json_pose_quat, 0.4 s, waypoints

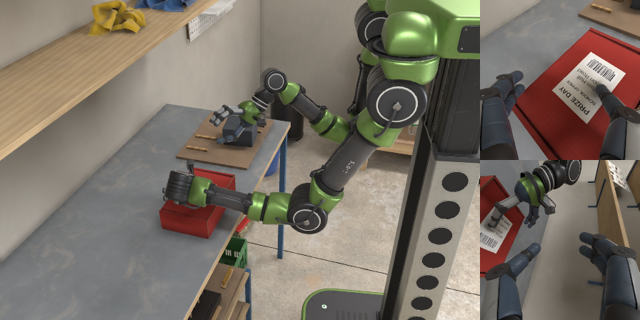R 530 -77 282, 72 66 -20, 9 20 98, 59, tips 0 -39 145, 12 38 147, -12 37 147. L 629 11 100, 46 -61 -64, -87 -47 -17, 111, tips 0 65 145, 12 -63 146, -12 -63 147. Base. Camera 264 1180 1026, 13 -82 -55, -99 -14 -2
{"right": {"position": [0.530, -0.077, 0.282], "rotation": [0.278, 0.284, 0.722, 0.567], "gripper": 0.059, "thumb": [0.000, -0.039, 0.145], "index": [0.012, 0.038, 0.147], "middle": [-0.012, 0.037, 0.147]}, "left": {"position": [0.629, 0.011, 0.100], "rotation": [0.147, 0.760, -0.495, 0.396], "gripper": 0.111, "thumb": [0.000, 0.065, 0.145], "index": [0.012, -0.063, 0.146], "middle": [-0.012, -0.063, 0.147]}, "base": [0.000, 0.000, 0.000]}

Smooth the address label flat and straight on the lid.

{"right": {"position": [0.529, -0.077, 0.282], "gripper": 0.060, "middle": [-0.012, 0.038, 0.147]}, "left": {"position": [0.625, 0.021, 0.101], "rotation": [0.146, 0.759, -0.495, 0.398], "gripper": 0.110, "thumb": [0.000, 0.064, 0.145]}, "base": [0.000, 0.000, 0.001]}
